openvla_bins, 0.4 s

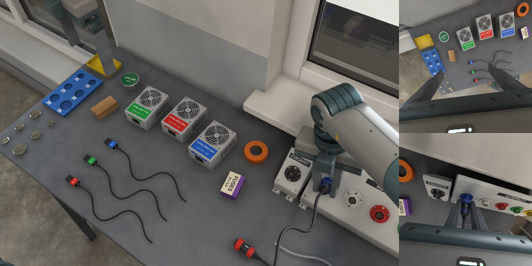R 277 121 846, 17 63 76, 86 28 -43, 26. L -240 -175 849, 6 58 81, 70 56 -45, 128. Base. Camera 858, -6 -58 -81

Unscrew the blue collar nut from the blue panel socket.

127 129 127 100 132 74 0 128 128 128 128 128 128 255 128 128 128
